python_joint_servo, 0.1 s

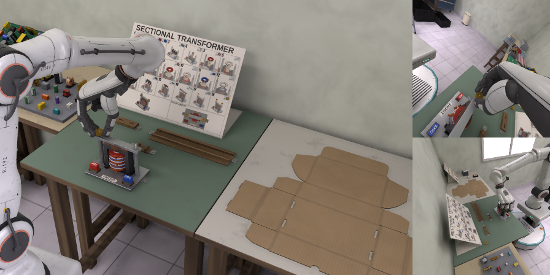R joints 15 7 102 2 103 -149, 494 5 129, -1 0 -100, -7 100 0, 15, tips 20 50 176, 34 85 178, 8 87 177, -14 57 87, -30 57 78. Torso joints 357. Base. Camera -438 -604 899, 77 24 -58, 33 -94 5
arm.servo_j([0.266, 0.130, 1.788, 0.041, 1.804, -2.595])
arm.gripper.move(0.015)
arm.move_thumb(0.020, 0.050, 0.176)
arm.move_index(0.034, 0.085, 0.178)
arm.move_middle(0.008, 0.087, 0.177)
arm.move_ring(-0.014, 0.057, 0.087)
arm.move_little(-0.030, 0.057, 0.078)
torso.move(0.357)
base.move(0.000, 0.000, 0.000)

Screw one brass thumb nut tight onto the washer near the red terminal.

arm.servo_j([0.304, -0.019, 1.958, 0.249, 1.501, -2.212])
arm.gripper.move(0.000)
arm.move_thumb(0.023, 0.068, 0.170)
arm.move_index(0.032, 0.076, 0.175)
arm.move_middle(0.008, 0.079, 0.174)
arm.move_ring(-0.014, 0.058, 0.083)
arm.move_little(-0.030, 0.058, 0.075)
